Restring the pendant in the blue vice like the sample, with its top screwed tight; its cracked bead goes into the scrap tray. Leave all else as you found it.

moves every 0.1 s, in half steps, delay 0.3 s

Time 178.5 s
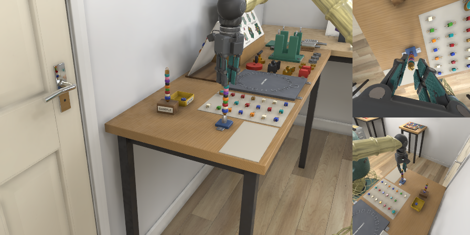C526 R541600529499600500577500564025e624529616

R500500500500394500500
R501500499500394500500
R500500497500396500500
R500502500501398499500e484534512
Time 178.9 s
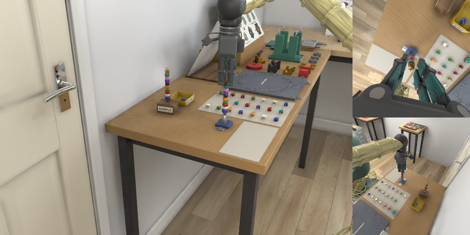C526 R541600529500600500505500600025e620537620

R500500500501398499500
R499500499500398500500
R500500497500398500500
R501500499500398500500
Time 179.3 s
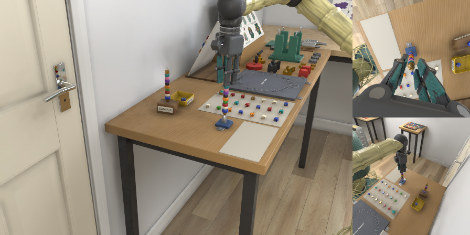C526 R541600529500600500433500574025e617544623

R500500500500398500500e487534509
R500500500501398499500
R500500500501398499500
R500500497500396500500
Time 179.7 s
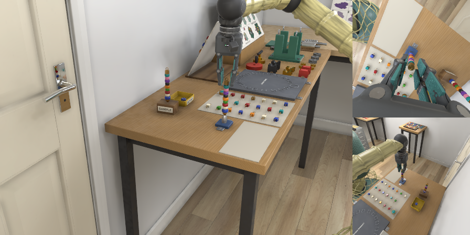C526 R541600529499600500400499504025e614551625

R501500499500396500500
R500500500500398500500
R499500499500398500500e487528503
R501500499501398499500
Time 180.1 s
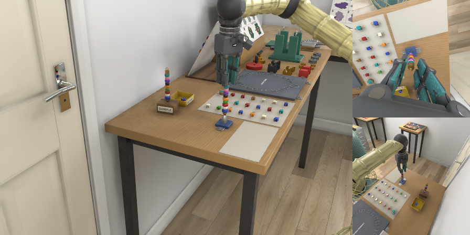C526 R541600529500600500427500432025e612556626

R501502499501398499500
R500500500500398500500
R499498499500398500500e490526504
R500500500500400500475
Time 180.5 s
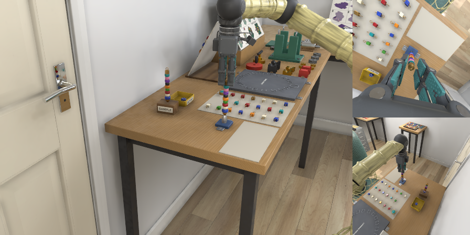C526 R541600529500600500496500400025e610561626

R500502500500420500500
R501500499500448500500
R500498500501474501500
hold
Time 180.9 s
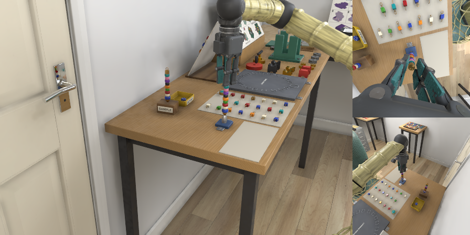C526 R541600529500600500563500422011e608566627

hold
R500498500500530500500
R500498500500562500500
R500498500500582500500
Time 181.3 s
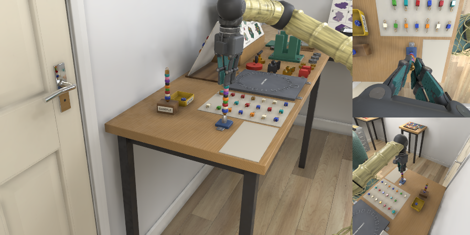C526 R541600529500600500571500430010e608566627

R500498500500596500500e506484498
R500498500500602500500
R500498500500604500500
R500498500500604500500
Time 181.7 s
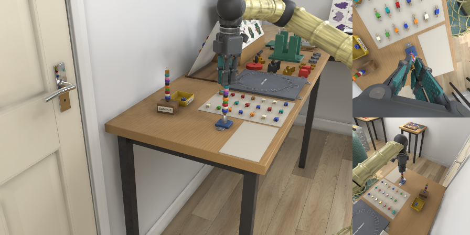C526 R541600529500600500520500402010e609563627

R500498500500602500500
R500498500500602500500e507480496
R500498500500604500500
R500498500500604500500
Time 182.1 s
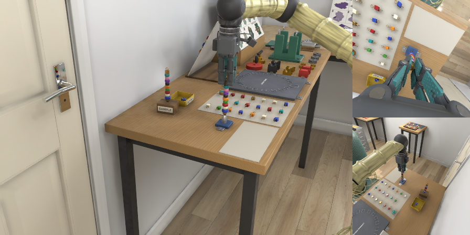C526 R541600529500600500445500417010e612557626

R500498500500602500500
R500498500500602500500e512476495
R500498500500602500500
R500496500500602500500
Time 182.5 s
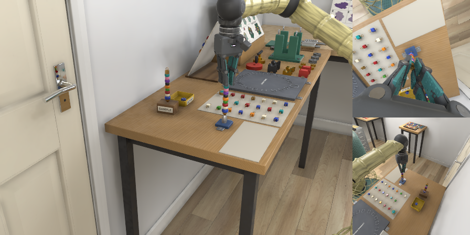C526 R541600529500600500402500481010e614552625

R500496500501604501500e510474494
R500496500501604501500
R500496500500602500500
R500496500500602500500
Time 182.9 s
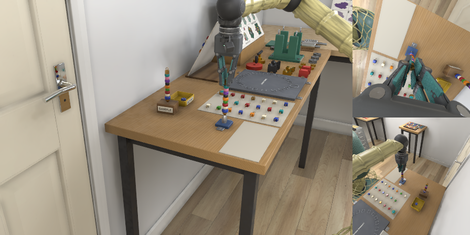C526 R541600529500600500417500556010e616547623

R500496500501602501500
R500496500501602501500e513470488
R500496500501604501500
R500496500500606500500
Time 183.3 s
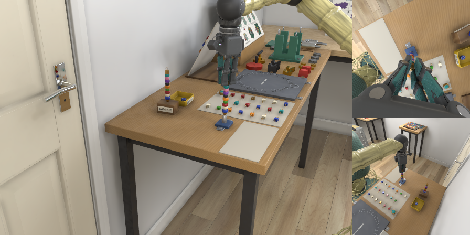C526 R541600529500600500481500598010e619539621

R500496500500606500500
R500496500501606501500
R500496500501608501500e517462480
R500494500500608500500
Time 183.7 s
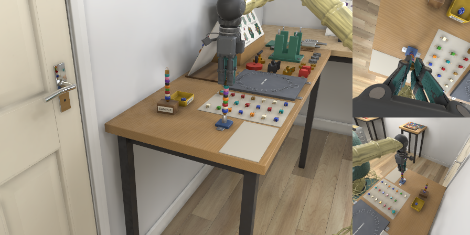C526 R541600529500600500558500582010e622532618

R500494500500608500500
R500494500501608501500
R500494500501606501514
R500494500500582500500e516464473
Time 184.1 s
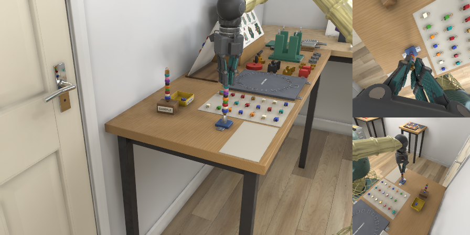C526 R541600529500600500599500512010e626523613

R500494500500550500500
R500498500501524501500
R500500497503508500500
hold
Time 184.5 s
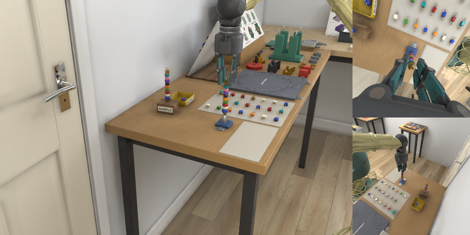C526 R541600529500600499588500453024e630515607

R500500500
hold
hold
hold
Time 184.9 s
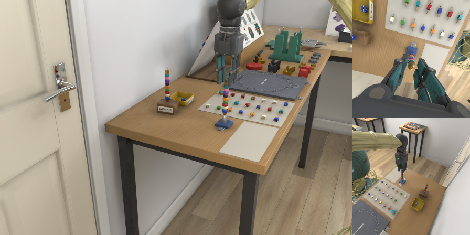C526 R541600529500600501586500449024e630514606

R500500497500470500500
R501500499500440500500
R500502500500416500500
R500500500500400500500e478550536
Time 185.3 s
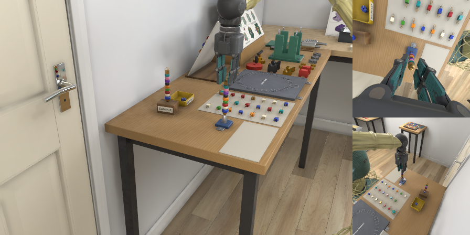C526 R541600529500600501591500458024e629515607

R499500499500394500500
R500502500500394500500
R501500499501392499500
R501500499501392499500
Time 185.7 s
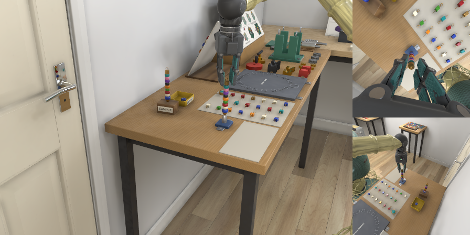C526 R541600529499600500596501528024e625525614

R500500500500394500500e482544522
R500500500500394500500
R500500500500394500500
R500500497501396499500
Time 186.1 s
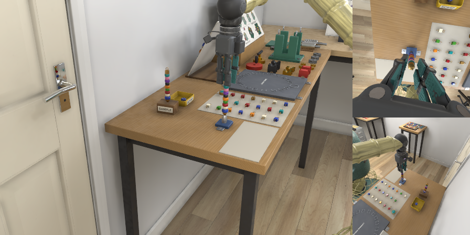C526 R541600529500600500545500590024e622534619

R500500497501396499500
R500502500500398500500e485536513
R500502500500398500500
R500500500500398500500
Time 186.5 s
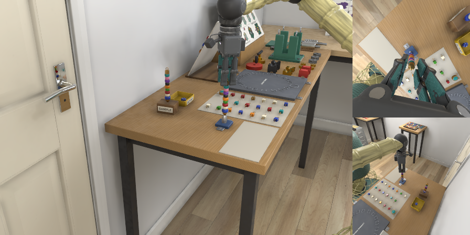C526 R541600529500600501466499594024e618541621

R500498497500398500500
R500500497501398499500e485530508
R500500500501398499500
R500502500500396500500
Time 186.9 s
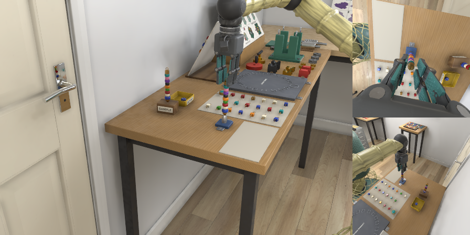C526 R541600529499600500410499543024e616547624

R501500499500396500500
R501498499501398499500
R499500499501398499500e487528503
R499500499500398500500
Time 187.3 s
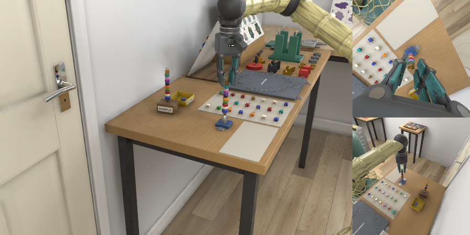C526 R541600529499600500406499465024e613553625

R500500500500398500500
R501500499500398500500
R500500497501398499500e487528503
R500500500501396499500
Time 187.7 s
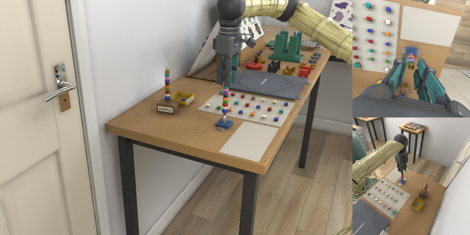C526 R541600529500600500458500409024e611559626

R500500500500396500500
R501500499500400500475
R501500499500422500500
R499500499500450500500
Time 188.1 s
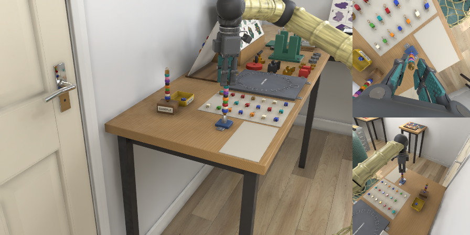C526 R541600529500600500535500406024e609564627

R500500500500474500500
hold
hold
R500500500500530500500
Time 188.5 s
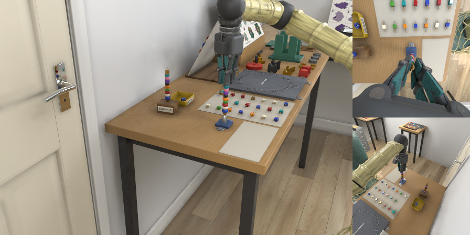C526 R541600529500600500571500430010e608566627

R500500500500562500500
R500500500500582500500e504488499
R499500499500596500500
R500500500500602500500
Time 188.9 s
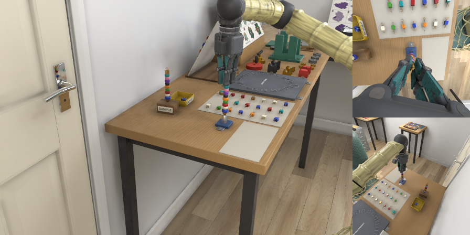C526 R541600529500600500554500416010e609565627

R500500500500602500500
R500500500500602500500e507480496
R500500500500602500500
R500500500500602500500
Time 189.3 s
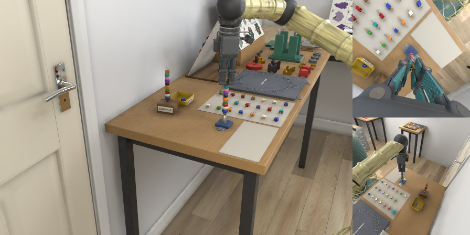C526 R541600529500600500481500402010e610560626

R500500500500604500500
R500500500500604500500e509478495
R499500499500602500500
R499500499500602500500
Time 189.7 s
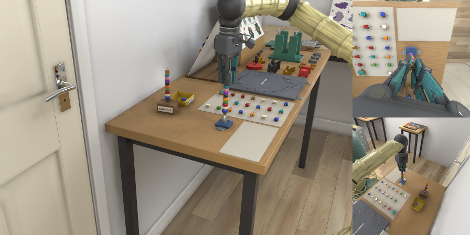C526 R541600529500600500417500445010e613555626

R501500499500602500500
R501500499500602500500e510476494
R500498500500602500500
R500498500500602500500
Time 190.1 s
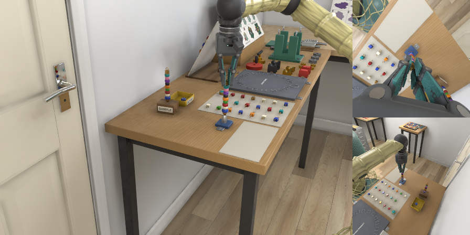C526 R541600529500600500402500520010e615549624

R501498499500604500500e512474492
R500498497500604500500
R500498497500602500500
R500498500500602500500
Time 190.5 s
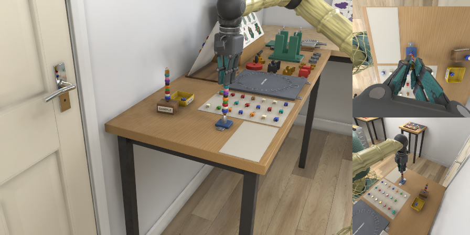C526 R541600529500600500445500584010e617544623

R500498500500602500500e513470488
R500498500500602500500
R500498497500604500500
R500498497501606501500
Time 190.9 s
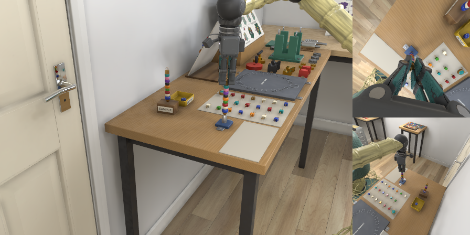C526 R541600529500600500520500598010e620537620

R500498497500606500500e515464481
R500498500500606500500
R500498500500608500500
R500498500500608500500
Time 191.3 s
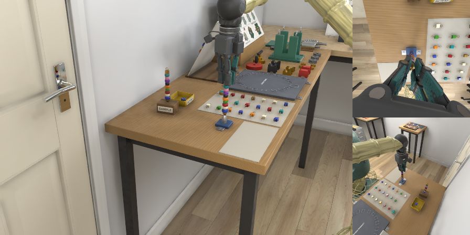C526 R541600529500600500585500553010e624529616

R499498499500606500515e517456468
R499496499500584500500
R500496500500554500500
R501500499500528500500
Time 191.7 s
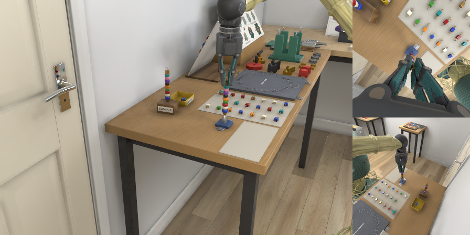C526 R541600529500600500597500474011e628519610

hold
hold
R500498500
hold
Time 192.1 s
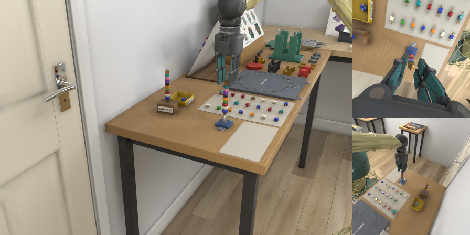C526 R541600529500600500586500450025e630515607

hold
R500500500501472501500
R501500499503440500500
R501502499501416499500e480542529
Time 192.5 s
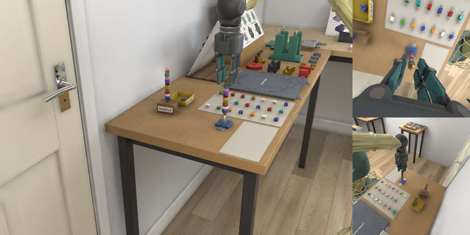C526 R541600529500600500587500450025e630515607

R499502499500400500500
R499500501500394500500
R501500499501394499500
R500500497501394499500
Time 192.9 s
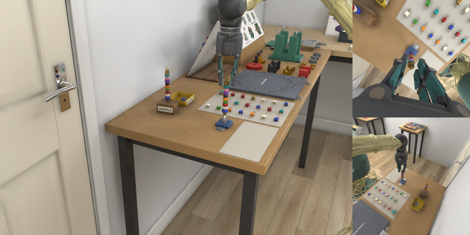C526 R541600529500600500600500508025e626523613

R499500499500392500500e480546526
R500500500500394500500
R501502499501396499500
R500500497501396499500
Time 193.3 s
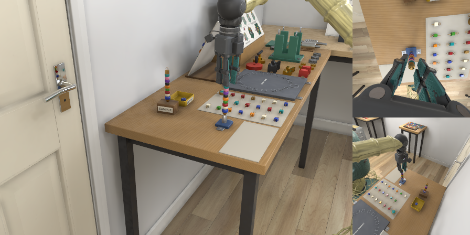C526 R541600529499600500562500579025e622532618

R501500499499398499500
R500500500499398499500e486538515
R500500500500398500500
R499500499500398500500
